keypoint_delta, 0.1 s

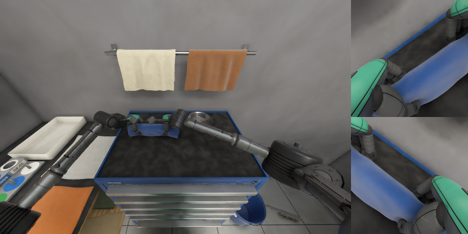R -58 448 462, -21 97 10, -18 -14 97, 16, tips 16 26 124, 20 59 125, 3 53 126, -12 49 122, -28 90 109. L -188 448 461, 21 97 10, -18 14 -97, 18, tips 15 -29 124, 21 -65 125, 4 -60 125, -13 -58 122, -28 -59 109. Base. Head 0 36. Camera 580, 0 61 79, 100 0 0

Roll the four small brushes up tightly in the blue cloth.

R500500511497499515503503486t499512497i500494498m501494498r500500500l500500500 L499500511503499515497503486t500490497i500505499m500503499r500501499l500500500 B500500500 E499500
